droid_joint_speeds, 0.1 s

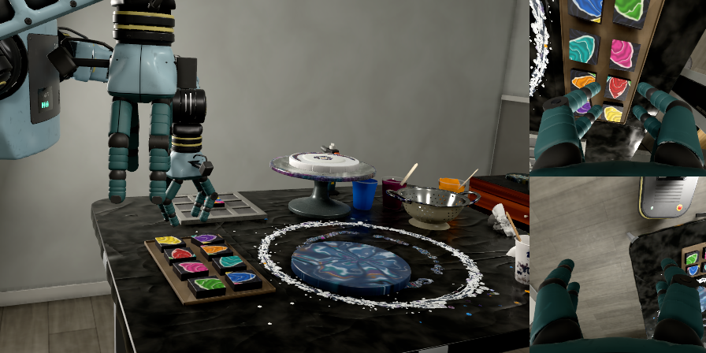R joints -57 80 84 121 99 -115 -67, 319 -429 308, 0 0 -100, 0 100 0, 112, tips 19 -66 131, 19 66 131, -19 66 131, -19 -66 131. L joints 82 31 -96 117 -102 84 -65, 364 50 111, 1 0 -100, -89 -46 -1, 47, tips 19 33 131, 19 -31 131, -19 -31 131, -19 30 131. Torso joints 680. Base. Camera 365 -987 440, 15 96 -23, 99 -14 6

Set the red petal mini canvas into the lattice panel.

[0.00, 0.00, 0.00, 0.00, 0.00, 0.00, -0.01, 0.00, 0.000, 0.000, 0.000, 0.000, 0.000, 0.000, 0.000, 0.000, 0.000, 0.000, 0.000, 0.000, -0.15, -0.01, -0.21, -0.05, -0.32, -0.17, -0.24, 0.45, 0.000, 0.000, 0.000, 0.000, 0.000, 0.000, 0.000, 0.000, 0.000, 0.000, 0.000, 0.000, 0.000, 0.000, 0.000, 0.00]
